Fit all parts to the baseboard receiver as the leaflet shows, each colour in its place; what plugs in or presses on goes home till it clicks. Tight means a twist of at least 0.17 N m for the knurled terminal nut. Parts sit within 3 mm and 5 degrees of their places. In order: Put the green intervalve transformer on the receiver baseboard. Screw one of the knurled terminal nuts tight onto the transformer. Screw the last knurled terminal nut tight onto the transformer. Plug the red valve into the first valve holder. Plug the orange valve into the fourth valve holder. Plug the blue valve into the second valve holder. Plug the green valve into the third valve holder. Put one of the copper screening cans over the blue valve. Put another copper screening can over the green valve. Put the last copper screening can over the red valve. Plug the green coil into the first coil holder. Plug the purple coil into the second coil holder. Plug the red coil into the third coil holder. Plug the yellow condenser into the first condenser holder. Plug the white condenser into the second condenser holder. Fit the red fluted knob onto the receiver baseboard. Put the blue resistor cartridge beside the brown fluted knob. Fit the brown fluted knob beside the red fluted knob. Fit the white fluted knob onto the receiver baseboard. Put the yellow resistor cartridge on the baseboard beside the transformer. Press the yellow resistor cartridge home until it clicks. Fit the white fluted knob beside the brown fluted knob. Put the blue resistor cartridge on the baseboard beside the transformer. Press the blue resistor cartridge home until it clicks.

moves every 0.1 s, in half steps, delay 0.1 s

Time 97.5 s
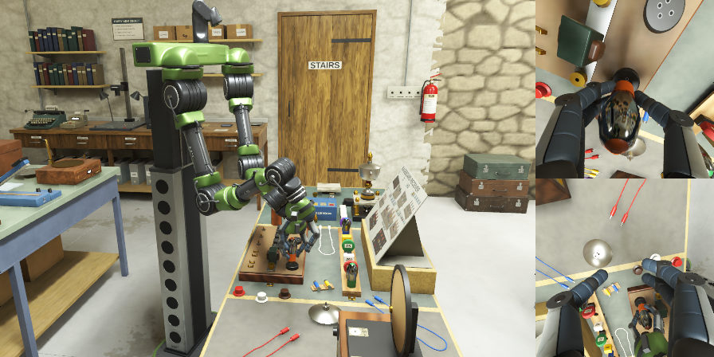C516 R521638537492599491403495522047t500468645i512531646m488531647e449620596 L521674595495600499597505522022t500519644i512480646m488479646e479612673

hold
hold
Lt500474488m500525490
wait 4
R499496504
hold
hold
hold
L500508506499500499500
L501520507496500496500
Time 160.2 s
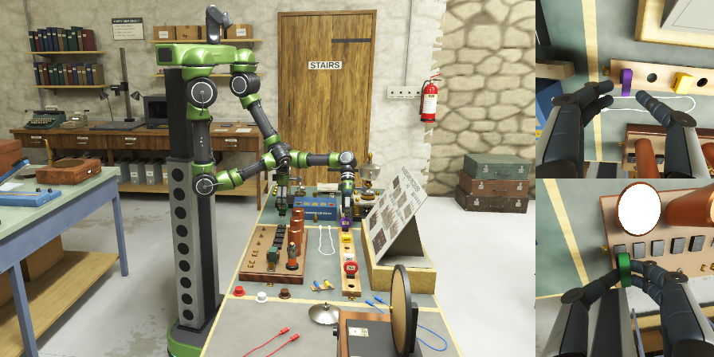C516 R514657685499600490488490401008t500488643i512513645m488512645e431625659 L587669690499600500488500401030t500524645i512477647m488477647e511613744

R497528503
hold
hold
hold
hold
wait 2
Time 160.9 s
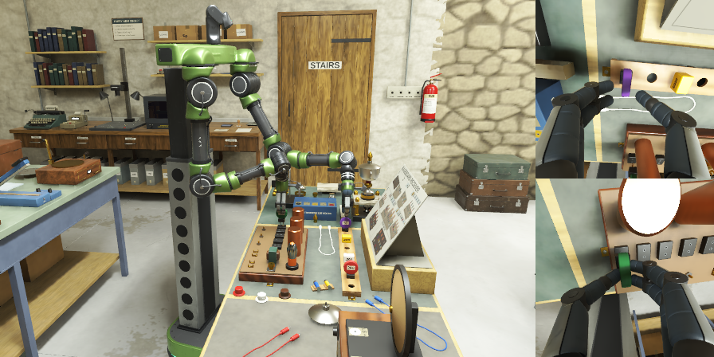C516 R513664686499600491488490401008t500488643i512513645m488512645e428624659 L587670689499600500487500401030t500524645i512477647m488477647e511613744

hold
hold
hold
R499500499
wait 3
R500512500503498500500
R500524497
R500532497t500525486i500474486
R499532499501500501500
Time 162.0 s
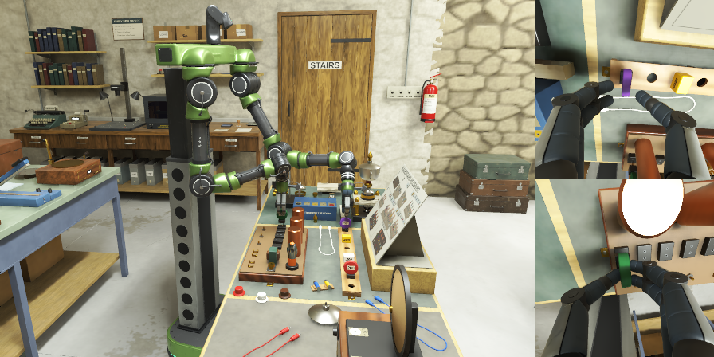C516 R513666686499600491488491401008t500488643i512513645m488512645e428624659 L587670689499600500487500401030t500524645i512477647m488477647e511613744

R499524501
hold
hold
hold
R499506499
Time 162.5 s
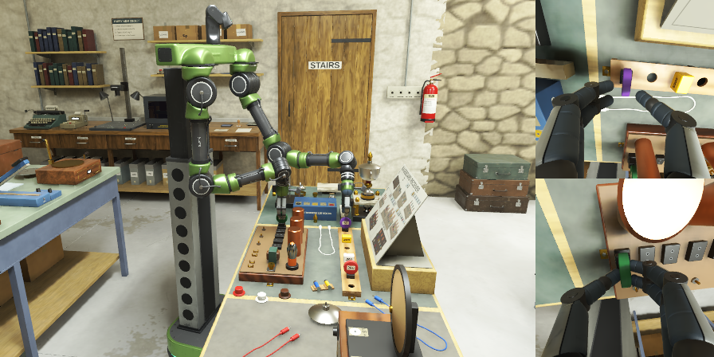C516 R513670686499600492488492401007t500488643i512513645m488512645e428624659 L586669690499600500487500401030t500524645i512477647m488477647e511612744

hold
R499514499
R497526500
R497532500
R496532499500500500500t500528483i500476488m500476488
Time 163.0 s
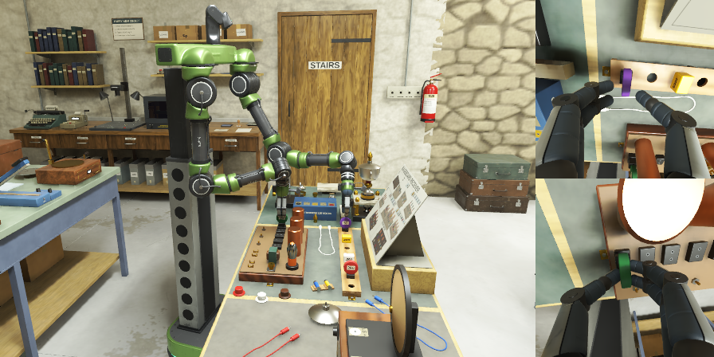C516 R513670686499600492488492401007t500488643i512513645m488512645e428624659 L587669690499600500487500401030t500524645i512477647m488477647e511612744

hold
hold
R497528497
hold
R497524497
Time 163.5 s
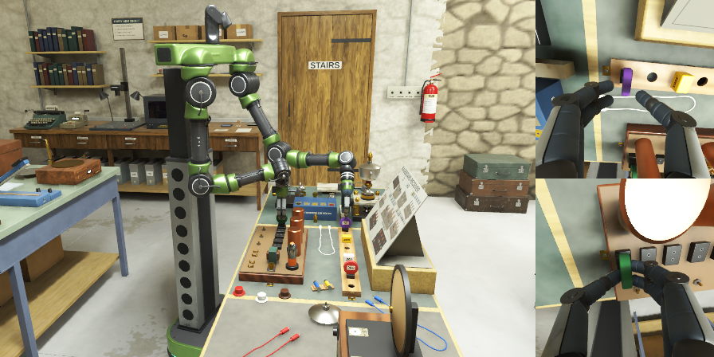C516 R513671686500600492488492401007t500490641i512514645m488513644e427624659 L586669690500600500487500401030t500524645i512477647m488477647e511612744

R497510497
R497498497
R497496497
R497496497
hold
hold
